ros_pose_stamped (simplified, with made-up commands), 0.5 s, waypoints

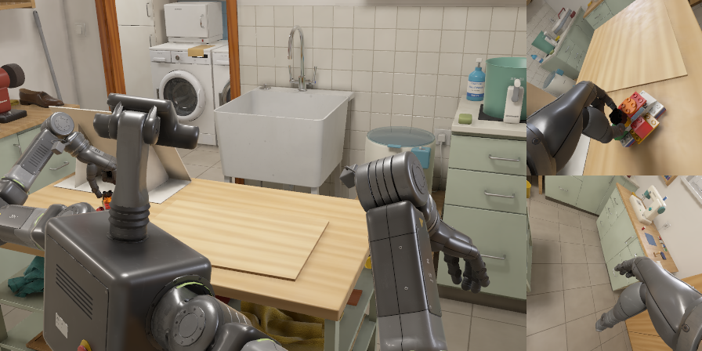R 328 -405 233, 0 0 -100, 98 -20 0, 96, tips 15 -12 123, 21 106 124, 4 106 125, -13 107 122, -28 104 102. L 285 595 92, 2 -1 -100, -83 56 -2, 18, tips 15 -24 124, 15 -69 125, 7 -45 63, -10 -43 56, -22 -42 51. Base. Camera -296 -776 687, 60 71 -36, 76 -65 -3
right_pose: {position: {x: 0.3284, y: -0.4049, z: 0.2328}, orientation: {x: -0.774, y: -0.634, z: -0.002, w: 0.001}}
right_gripper: {position: 0.0960}
right_thumb: {thumb_x: 0.0150, thumb_y: -0.0120, thumb_z: 0.1231}
right_index: {index_x: 0.0211, index_y: 0.1057, index_z: 0.1242}
right_middle: {middle_x: 0.0040, middle_y: 0.1063, middle_z: 0.1253}
right_ring: {ring_x: -0.0125, ring_y: 0.1067, ring_z: 0.1216}
right_little: {little_x: -0.0281, little_y: 0.1044, little_z: 0.1022}
left_pose: {position: {x: 0.2854, y: 0.5948, z: 0.0919}, orientation: {x: -0.470, y: 0.883, z: -0.008, w: 0.010}}
left_gripper: {position: 0.0180}
left_thumb: {thumb_x: 0.0152, thumb_y: -0.0240, thumb_z: 0.1244}
left_index: {index_x: 0.0149, index_y: -0.0688, index_z: 0.1250}
left_middle: {middle_x: 0.0067, middle_y: -0.0453, middle_z: 0.0626}
left_ring: {ring_x: -0.0101, ring_y: -0.0431, ring_z: 0.0558}
left_little: {little_x: -0.0220, little_y: -0.0418, little_z: 0.0511}
base: {forward: 0.0000, left: 0.0000, turn_left: 0.000}

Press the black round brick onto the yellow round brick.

right_pose: {position: {x: 0.3285, y: -0.4045, z: 0.2331}, orientation: {x: -0.774, y: -0.634, z: -0.001, w: 0.002}}
left_pose: {position: {x: 0.2862, y: 0.5938, z: 0.1206}, orientation: {x: -0.470, y: 0.883, z: -0.004, w: 0.008}}
left_gripper: {position: 0.0280}
left_thumb: {thumb_x: 0.0151, thumb_y: -0.0151, thumb_z: 0.1244}
left_index: {index_x: 0.0149, index_y: -0.0777, index_z: 0.1250}
left_middle: {middle_x: 0.0067, middle_y: -0.0433, middle_z: 0.0696}
left_ring: {ring_x: -0.0101, ring_y: -0.0421, ring_z: 0.0598}
left_little: {little_x: -0.0210, little_y: -0.0398, little_z: 0.0541}
base: {forward: -0.0002, left: -0.0001, turn_left: 0.000}
